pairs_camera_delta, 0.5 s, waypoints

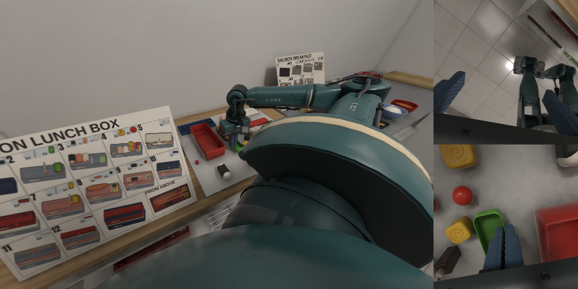R 66 -1 606, -1 74 67, -89 30 -34, 2. L -393 300 -1, 0 74 67, 60 -54 59, 110. Base. Head -53 42. Camera 446, 0 -74 -67

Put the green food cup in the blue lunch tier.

R: position x=-76 y=-58 z=-16 rotation rx=-0.6 ry=+19.2 rz=+17.5 grip=+1 | L: position x=+0 y=+0 z=+0
